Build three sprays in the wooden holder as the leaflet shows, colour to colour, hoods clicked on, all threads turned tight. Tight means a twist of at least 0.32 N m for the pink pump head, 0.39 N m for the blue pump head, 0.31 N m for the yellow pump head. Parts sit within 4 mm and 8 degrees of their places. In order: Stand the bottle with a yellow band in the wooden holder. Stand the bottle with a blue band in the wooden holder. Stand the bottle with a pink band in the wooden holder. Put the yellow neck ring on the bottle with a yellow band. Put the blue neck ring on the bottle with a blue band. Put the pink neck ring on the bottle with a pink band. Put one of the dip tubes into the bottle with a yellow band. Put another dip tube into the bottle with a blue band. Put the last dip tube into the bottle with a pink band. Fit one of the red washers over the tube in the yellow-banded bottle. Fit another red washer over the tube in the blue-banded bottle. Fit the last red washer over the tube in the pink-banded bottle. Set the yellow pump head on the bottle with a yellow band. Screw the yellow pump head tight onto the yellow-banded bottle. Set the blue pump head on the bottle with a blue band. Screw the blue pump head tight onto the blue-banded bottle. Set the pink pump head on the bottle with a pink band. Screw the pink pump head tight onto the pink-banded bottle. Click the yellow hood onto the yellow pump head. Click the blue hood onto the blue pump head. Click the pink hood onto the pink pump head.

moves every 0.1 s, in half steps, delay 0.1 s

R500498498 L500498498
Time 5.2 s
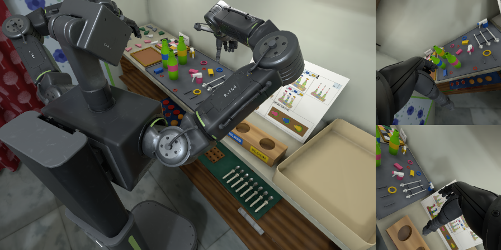C545 R531607453500600500548500588080t513490603i518589604m503590605r489590602l476588586e548563362 L434605491500600500452500412080t513510603i518411604m503410605r489410602l476412586e354574441

B500501497
B501504489
R499500496 B503507479
L500500498 B505510468
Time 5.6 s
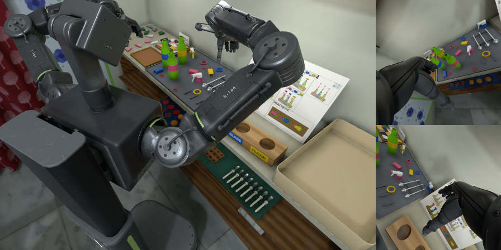C545 R533607451500600500551500586080t513490603i518589604m503590605r489590602l476588586e548563359 L438605492500600500449500414080t513510603i518411604m503410605r489410602l476412586e356574445

B507514458
B508517449
B509519441
B510521434
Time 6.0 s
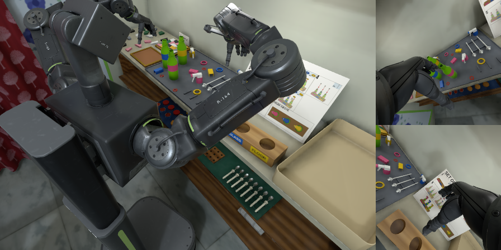C545 R543607442500600500564500577080t513490603i518589604m503590605r489590602l476588586e544563349 L455605496500600500436500423080t513510603i518411604m503410605r489410602l476412586e367574463

B511523428
B512525424
B512525422
B513525422
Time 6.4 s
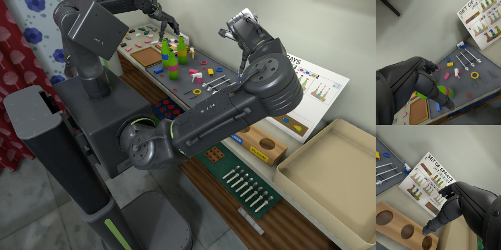C545 R556607425500600500579500561080t513490603i518589604m503590605r489590602l476588586e535563334 L482605498500600500421500439080t513510603i518411604m503410605r489410602l476412586e389574485

B513525422
B512525424
B511523428
B510521433
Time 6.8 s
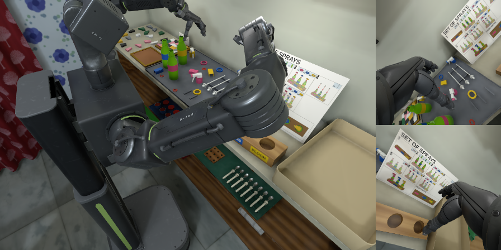C545 R564607405500600500591500541080t513490603i518589604m503590605r489590602l476588586e523563321 L510606493500600500409500459080t513510603i518411604m503410605r489410602l476412586e416574502

B509520439
B508518447
B507514456
B505511466
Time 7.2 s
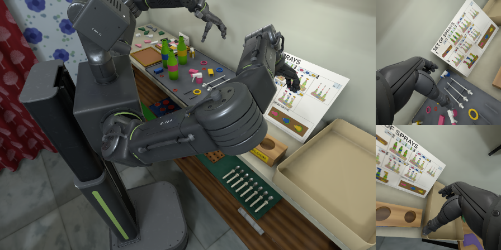C545 R567607390500600500597500525080t513490603i518589604m503590605r489590602l476588586e513563314 L528606486500600500403500475080t513510603i518411604m503410605r489410602l476412586e437574510

B503508476
B502504486
hold
hold
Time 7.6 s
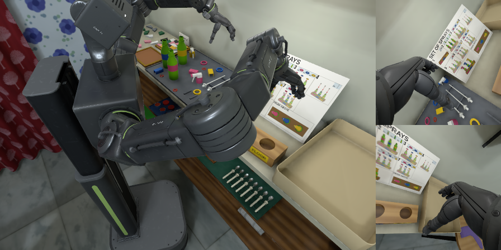C545 R568607386500600500598500520080t513490603i518589604m503590605r489590602l476588586e510563312 L533605483500600500402500480080t513510603i518411604m503410605r489410602l476412586e443574512

hold
hold
hold
R496502501
R493510507503496504500
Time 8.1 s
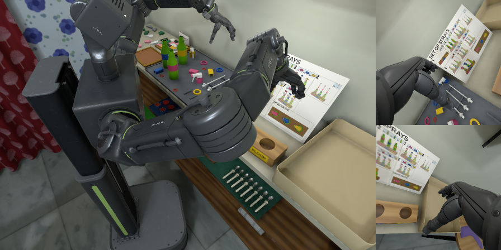C545 R568607386500600500598500521080t513490603i518589604m503590605r489590602l476588586e510563312 L533605483500600500402500479080t513510603i518411604m503410605r489410602l476412586e443574512

R486524516503490508500
R480540527506484513500e523532503
R471554539511480517500e531544504
R461566548513476522500e537558503
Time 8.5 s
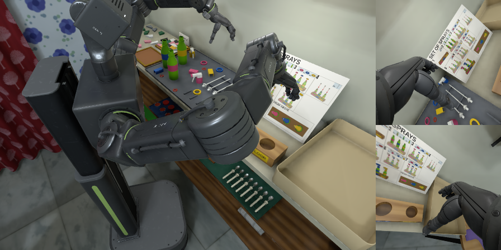C545 R564613390493600503596506529080t513490603i518589604m503590605r489590602l476588586e513568313 L533605483500600500402500479080t513510603i518411604m503410605r489410602l476412586e443574512

R450576556518472526500e541570502
R438582562523466529500e543586502
R429584563527464532500e540596500
R419582565532464536500e536608499
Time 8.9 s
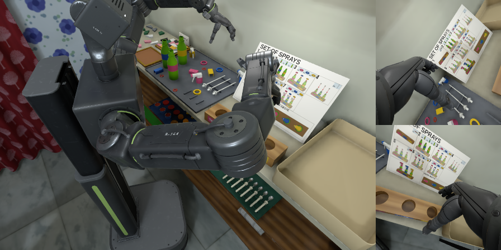C545 R554627402475596511586517548080t513490603i518589604m503590605r489590602l476588586e520581313 L533605483500600500402500479080t513510603i518411604m503410605r489410602l476412586e443574512

R412576562538466539500e530620496
R407568556544468540500e521634493
R406556548548472539500e508640487 Le502500500
R411546540552476539500e496644484
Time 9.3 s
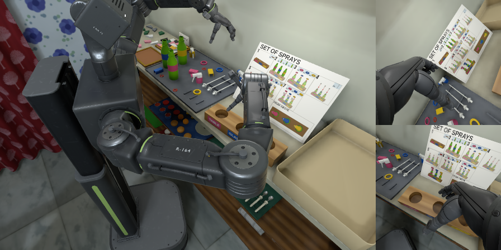C545 R538640413450583525570521568080t513490603i518589604m503590605r489590602l476588586e524603312 L533605483500600500402500479080t513510603i518411604m503410605r489410602l476412586e443574512

R418534530554482538500e481648481
R426526519556490538500e467646479
R438520507558498538500e449644471
R451516495556506534500e434638467
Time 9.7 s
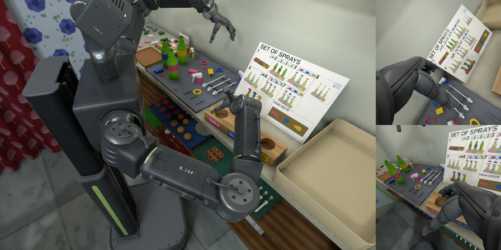C545 R524644418431558544560512579080t513490603i518589604m503590605r489590602l476588586e520628308 L533605483500600500402500479080t513510603i518411604m503410605r489410602l476412586e443574512

R463512483553512531500e420630465
R476514471549518529500e410616465
R486516462545524528500e401602462
R493520453540530524500e395586461
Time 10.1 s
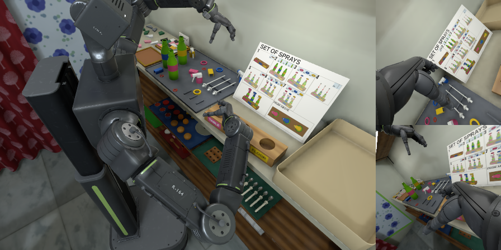C545 R519645415429529564567499575080t513490603i518589604m503590605r489590602l476588586e505648302 L533605483500600500402500479080t513510603i518411604m503410605r489410602l476412586e443574512

R498524448533532521500e393572461
R501528441527534518500e393556463
R501530441520534515500e396544465
R501532439516532512500e402530468
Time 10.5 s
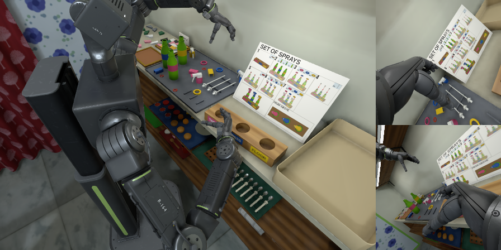C545 R520649405441509581581496559080t513490603i518589604m503590605r489590602l476588586e486659294 L533605483500600500402500479080t513510603i518411604m503410605r489410602l476412586e443574512

R501532441512530510500e409520471
R500530445507528509500e419512474
R499528450505526507500
R497524456503522506500
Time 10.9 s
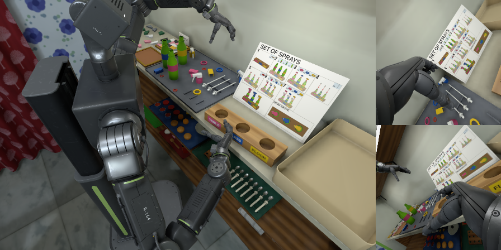C545 R520655396456501590590498544080t513490603i518589604m503590605r489590602l476588586e471661289 L533605483500600500402500479080t513510603i518411604m503410605r489410602l476412586e443574512

R497520464501518506500
R498516472501512504500
R497510480500508502500
R498504488
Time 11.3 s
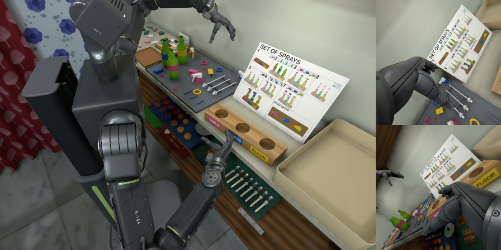C545 R521658391465500593593500535080t513490603i518589604m503590605r489590602l476588586e464661287 L533605483500600500402500479080t513510603i518411604m503410605r489410602l476412586e443574512

hold
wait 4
R496498499
hold
hold
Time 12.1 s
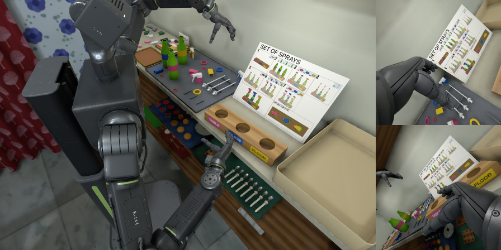C545 R520658390465500594594500535080t513490603i518589604m503590605r489590602l476588586e463661286 L533605483500600500402500479080t513510603i518411604m503410605r489410602l476412586e443574512

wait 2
Lr500501500
Li501500500r500515501l500505502
Li502500500m501500500r500540492l502528506
Lm502500500r502553467l506550491
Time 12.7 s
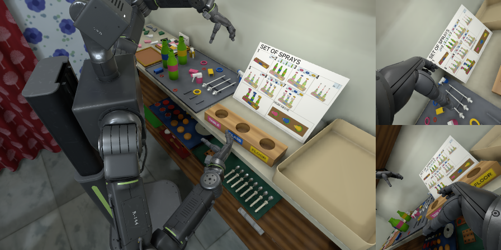C545 R520658390465500594594500535080t513490603i518589604m503590605r489590602l476588586e463661286 L533605483500600500402500479080t513510603i519411604m504410605r489429602l477422590e443574512

Lr502538454l506547467
Ll502525462
Ll501505476
Ll500499491
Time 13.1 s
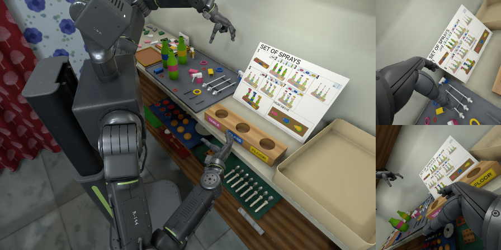C545 R520658390465500594594500535080t513490603i518589604m503590605r489590602l476588586e463661286 L533605483500600500402500479080t513511603i520411604m505410605r491467557l482467554e443574512

L496498501t500498501i500505501m500502500r500500498l501500496
L492494517t500493501i500511501m500508500
L488488542t500489501i500514501m500512500
L481496574500498500500t500488501i500510500m500512500
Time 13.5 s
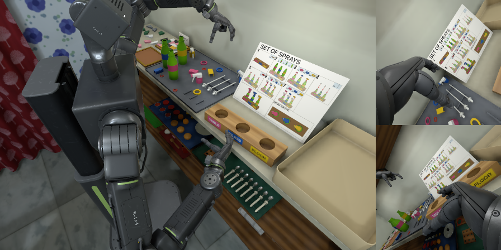C545 R520658390465500594594500535080t513490603i518589604m503590605r489590602l476588586e463661286 L532605486500600500402500479071t513504604i520422606m505418605r491467555l482467551e442576513

L474510599t500495500i500504500m500505500
L468524614500496500500t500495500i500502500m500505500e455556525
L468530622t500498500m500502500e457560523
L468532624t500488500i500506500m500507499r500499499l500500498e464564519
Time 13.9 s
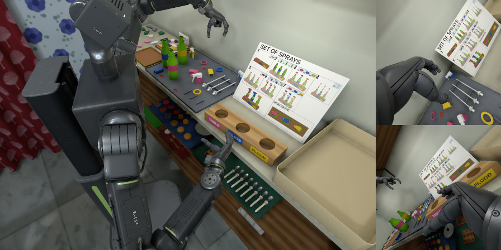C545 R520658390465500594594500535080t513490603i518589604m503590605r489590602l476588586e463661286 L528607505500600499402500478058t513496605i520427606m505426605r491467555l482467551e435585517

L468536624502498500500t500499500i500499500m500501500r500499500l500500499e468560515
L466534624502496500500t500490500i500504500m500505500r500500499e471550510
L466534624t500504500i500497500m500498501r500500501l500500501e473538506
L462534623502496500500m500498500
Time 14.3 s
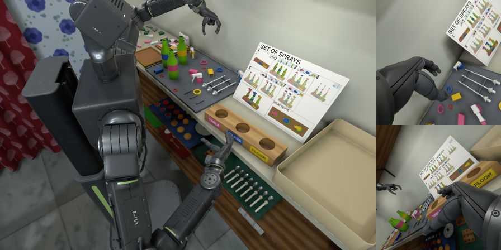C545 R520658390465500594594500535080t513490603i518589604m503590605r489590602l476588586e463661286 L522614527500600499403500476047t513489605i520430606m505429605r491466555l482467550e429595519

L459534621502496500500
L453534620
L447534617502496500500
L438532612
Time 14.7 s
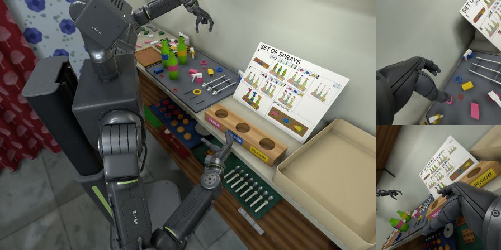C545 R520658390465500594594500535080t513490603i518589604m503590605r489590602l476588586e463661286 L514620549500600499403500475055t513495605i520427606m505427605r491466555l482467550e426600520

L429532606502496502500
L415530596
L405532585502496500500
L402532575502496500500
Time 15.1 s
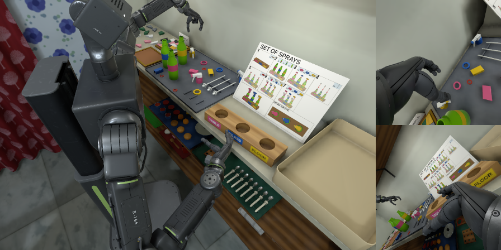C545 R520658390465500594594500535080t513490603i518589604m503590605r489590602l476588586e463661286 L500626567500600499404500473055t513495605i520427606m505427605r491466555l482467550e422605520

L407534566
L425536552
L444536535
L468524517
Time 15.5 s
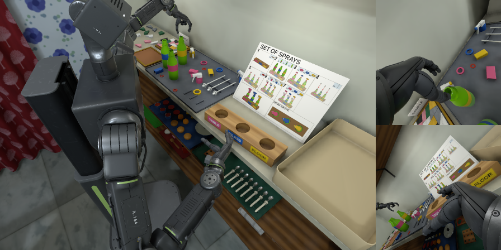C545 R520658390465500594594500535080t513490603i518589604m503590605r489590602l476588586e463661286 L486633577500600500404500472055t513495605i520427606m505427605r491466555l482467550e417609519

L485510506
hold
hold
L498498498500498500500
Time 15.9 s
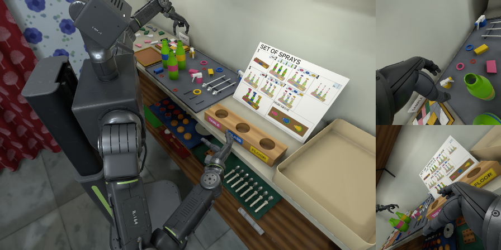C545 R520658390465500594594500535080t513490603i518589604m503590605r489590602l476588586e463661286 L485635579500600500404500472055t513495605i520427606m505427605r491466555l482467550e417610519

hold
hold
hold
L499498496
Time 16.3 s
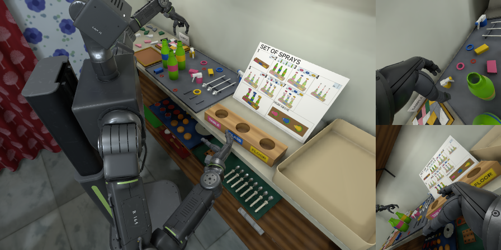C545 R520658390465500594594500535080t513490603i518589604m503590605r489590602l476588586e463661286 L484635579500600500404500471055t513495605i520427606m505427605r491466555l482467550e417610519

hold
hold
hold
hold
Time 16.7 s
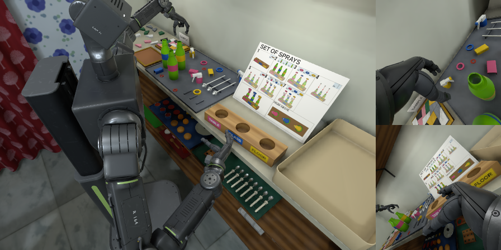C545 R520658390465500594594500535080t513490603i518589604m503590605r489590602l476588586e463661286 L485635579500600500404500471055t513495605i520427606m505427605r491466555l482467550e417610519

L495482481500508500500
L494470462500516500500
L490472433500528500500e473516494
L489484415500536500500e458516488
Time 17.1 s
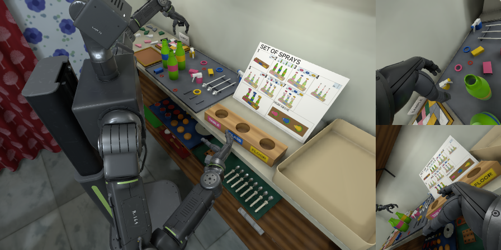C545 R520658390465500594594500535080t513490603i518589604m503590605r489590602l476588586e463661286 L484632573500600500402500479055t513495605i520427606m505427605r491466555l482467550e415612518

L488506419500536500500e454510487
L491520439500528500500e462502489
L495520464
hold
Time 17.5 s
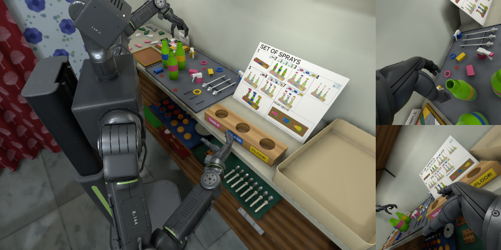C545 R520658390465500594594500535080t513490603i518589604m503590605r489590602l476588586e463661286 L483634562500600501400500496055t513495605i520427606m505427605r491466555l482467550e407613516

L497502494
hold
hold
hold
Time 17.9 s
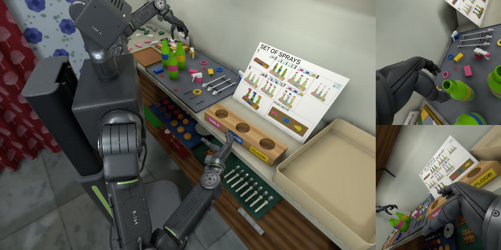C545 R520658390465500594594500535080t513490603i518589604m503590605r489590602l476588586e463661286 L483635562500600500400500497055t513495605i520427606m505427605r491466555l482467550e407613516

hold
L499496496
hold
L497496494
hold
L497498496
hold
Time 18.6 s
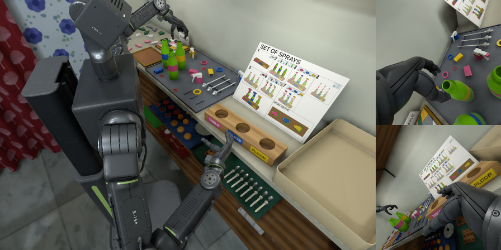C545 R520658390465500594594500535080t513490603i518589604m503590605r489590602l476588586e463661286 L482634561500600500400500497055t513495605i520427606m505427605r491466555l482467550e407614516

hold
L498514498t500496500i500504500m500505500
L498528498e492494499
L498538498m500505500e487496496
L498536498t500497500i500504500m500505500e487494496
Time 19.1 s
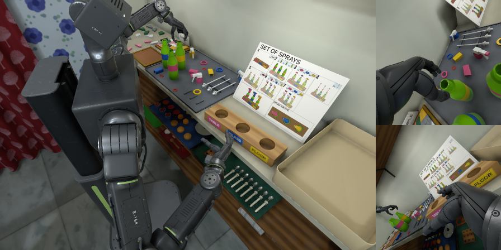C545 R520658390465500594594500535080t513490603i518589604m503590605r489590602l476588586e463661286 L482639561500600500400500497048t513491605i520430606m505431605r491466555l482467550e406613516

L498528498t500496500i500504500m500505500e491496497
L498520498i500505500m500505500
Lt500496500i500505500m500505500
Lt500496500i500506500m500505500
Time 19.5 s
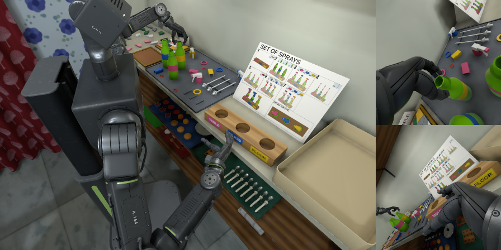C545 R520658390465500594594500535080t513490603i518589604m503590605r489590602l476588586e463661287 L482643561500600500400500497038t513487605i520436606m505437605r491466555l482467550e404613515

Lt500496500i500506500m500505500
Lt500495500i500506500m500505500
Lt500495500i500506500m500505500
Lt499495500i500506500m500505500
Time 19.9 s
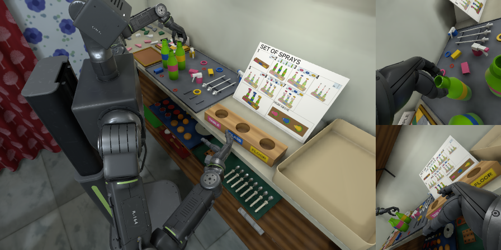C545 R520658390465500594594500535080t513490603i518589604m503590605r489590602l476588586e463661287 L482643561500600500400500497026t513482605i520443606m505444605r491466555l482467550e404613515

Lt499495500i500506500m500505500
Lt500499500i500506500m500501500
L499492496t501494499i500502499m500502499
L500486498t501489497i500503498m500503498r500500498l501499498
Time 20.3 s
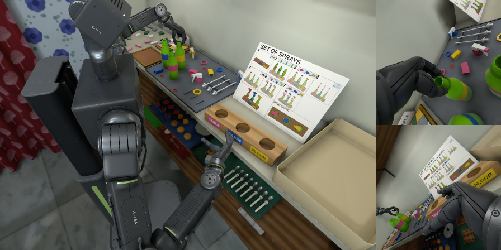C545 R520658390465500594594500535080t513490603i518589604m503590605r489590602l476588586e463661287 L482643561500600500400500497022t512482605i520447606m505446605r491466555l482467550e404613515

L500472498t501486497i499504498m500504498
L498462498t501490498r500500497
L497458496l500500498e503482504
L497462496r500500498
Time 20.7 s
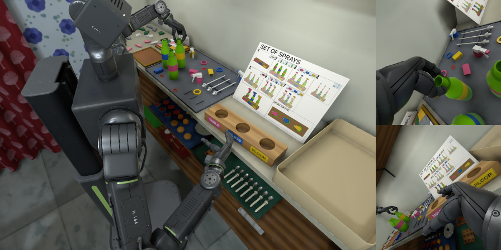C545 R520658390465500594594500535080t513490603i518589604m503590605r489590602l476588586e463661287 L482638561500600500400500497021t513479605i520446605m505445605r491466553l482467548e405611516

L499474496r500500498l500500498
Lr500500498l501500498
Lt501490497m500505498r500500498
L498496498r500500498l500499498
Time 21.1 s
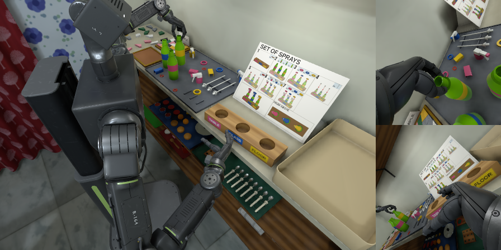C545 R520658390465500594594500535080t513490603i518589604m503590605r489590602l476588586e463661286 L483635561500600500400500497021t513479605i520446605m505446605r492466550l482467546e406610516

Li499506498r500499498l500500498
L497492496t501489498r500499498l500500498
L499470494500502500500l500499499
Re500500502 L504446487500504500500r500499499l500499499e511480504
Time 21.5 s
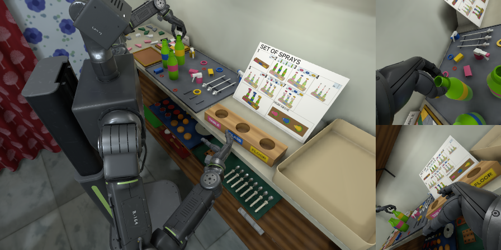C545 R520658390465500594594500535080t513490603i518589604m503590605r489590602l476588586e463661286 L482633561500600500400500497021t513479604i520447605m505446605r492465548l482466543e406610516

Re500500502 L517428463500508500500t502488497m500505498r500499499e511470504
L533426434500510500500e510470501
L547444406500510500500r500499499e506474499
L557468391500510500500t501488497i499506498m499506498e504476499
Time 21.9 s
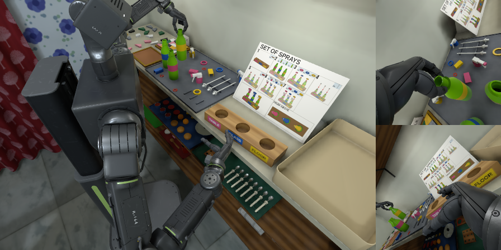C545 R520658390465500594594500535080t513490603i518589604m503590605r489590602l476588586e463661287 L487621552500600500400500502020t513479604i520446605m506446605r492464547l482465543e407605516

L561488382500512500500
L565496377500512500500
L564500375498512498500
L564502375498510498500
